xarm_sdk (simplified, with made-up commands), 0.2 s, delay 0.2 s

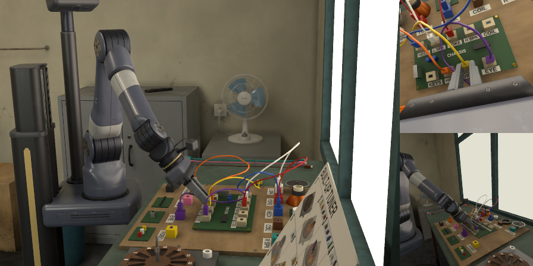R 387 -372 842, 64 -11 -76, -19 -98 -1, 15. Base. Camera 334 -1702 1317, 3 98 -22, 100 -4 -2
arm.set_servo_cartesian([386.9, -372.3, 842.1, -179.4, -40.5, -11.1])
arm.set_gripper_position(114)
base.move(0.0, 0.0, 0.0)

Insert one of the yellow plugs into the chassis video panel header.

arm.set_servo_cartesian([386.4, -372.7, 825.0, -179.6, -40.2, -11.0])
arm.set_gripper_position(0)
